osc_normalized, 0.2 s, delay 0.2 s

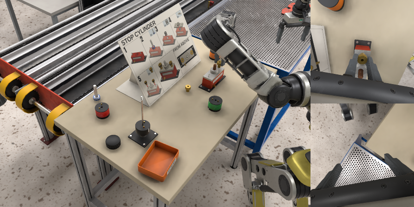R 402 -32 967, 0 0 -100, 0 100 0, 110. L 390 292 891, 0 0 -100, -82 -57 0, 24. Base. Camera -681 773 1699, 72 -12 -68, -17 -99 0

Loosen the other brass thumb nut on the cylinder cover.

[0.000, 0.000, 0.000, 0.000, 0.000, 0.000, -1.00, 0.000, 0.000, 0.000, 0.000, 0.000, 0.000, 0.29, 0.000, 0.000, 0.000]
